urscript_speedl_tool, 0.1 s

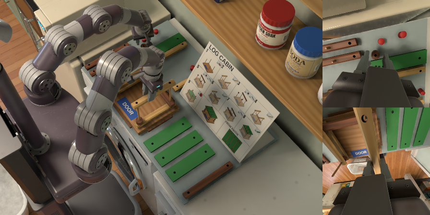R -92 1468 928, -14 99 -10, 57 0 -82, 25. L -133 1623 1331, -6 96 27, 98 0 21, 41. Base. Camera 1694, -2 86 51, 100 3 0

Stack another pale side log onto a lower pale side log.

speedl(in_tool([0.005, 0.002, 0.014, 0.00, 0.00, 0.00]), a=5) # right
rq_move(254) # right
speedl(in_tool([0.000, 0.000, 0.000, 0.00, 0.00, 0.00]), a=5) # left
rq_move(144) # left
set_base([0.000, 0.000, 0.00])
